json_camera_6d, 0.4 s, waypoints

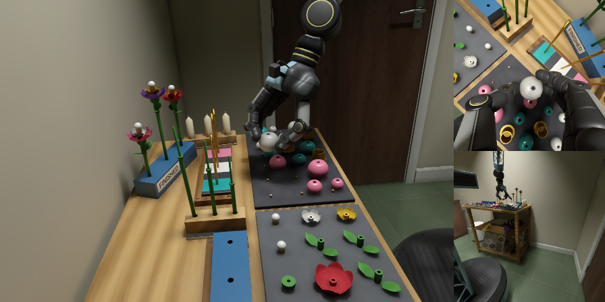R 104 -30 779, -36 91 19, -65 -39 65, 42, tips 0 -30 175, 30 20 176, 0 35 179, -30 102 174. Base. Camera 1252, -10 -88 -46
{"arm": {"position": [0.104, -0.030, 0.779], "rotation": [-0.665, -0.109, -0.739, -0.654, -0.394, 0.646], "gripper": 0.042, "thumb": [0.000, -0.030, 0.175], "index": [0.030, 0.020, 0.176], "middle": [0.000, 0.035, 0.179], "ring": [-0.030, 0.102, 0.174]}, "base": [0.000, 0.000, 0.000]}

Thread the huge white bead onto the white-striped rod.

{"arm": {"position": [0.065, -0.090, 0.767], "rotation": [-0.790, -0.174, -0.588, -0.456, -0.475, 0.753], "gripper": 0.027, "thumb": [0.000, -0.024, 0.174], "index": [0.030, 0.023, 0.177], "middle": [0.000, 0.022, 0.176], "ring": [-0.030, 0.108, 0.170]}, "base": [0.000, 0.000, 0.000]}
